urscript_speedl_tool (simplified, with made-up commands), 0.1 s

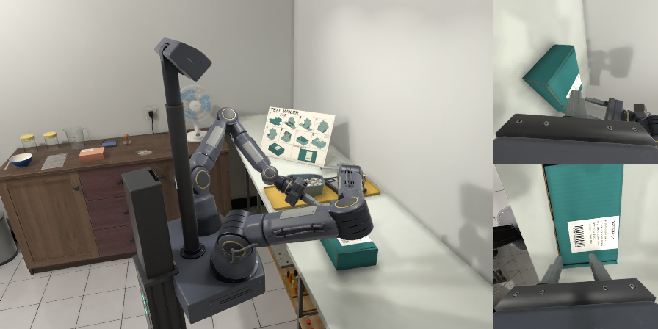R 319 801 1114, 0 100 0, 99 0 13, 51. L 245 792 1282, 81 41 -43, 36 -91 -19, 0. Base. Camera 935, -2 43 90, 100 4 0

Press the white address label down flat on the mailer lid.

right: speedl(in_tool([-0.161, -0.132, -0.081, 0.00, 0.00, 0.00]), a=5)
right: rq_move(93)
left: speedl(in_tool([0.007, 0.035, -0.220, 0.03, 0.01, -0.02]), a=5)
left: rq_move(162)
set_base([0.000, 0.000, 0.00])
